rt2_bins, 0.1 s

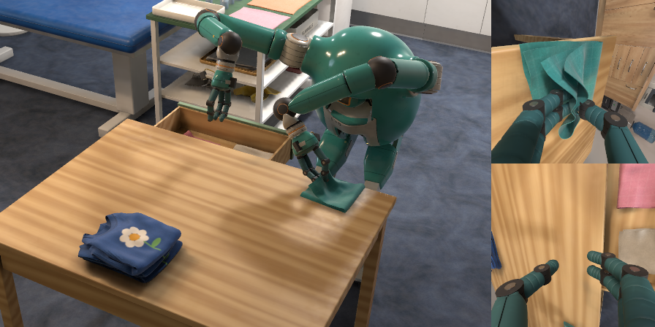R 545 -316 901, 41 0 -91, -91 0 -41, 40, tips 0 -29 146, 12 28 147, -12 27 147. L 592 76 821, 25 68 -68, 6 70 72, 0, tips 0 6 146, 12 -5 148, -12 -5 147. Base. Camera 2224 606 1978, -75 -36 -55, -45 89 2

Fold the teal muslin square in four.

0 128 128 128 128 128 128 174 128 128 128 128 128 128 128 128 128 128 128 128 130 128 128 255 128 128 128 128 128 128 128 128 128 128 128 128
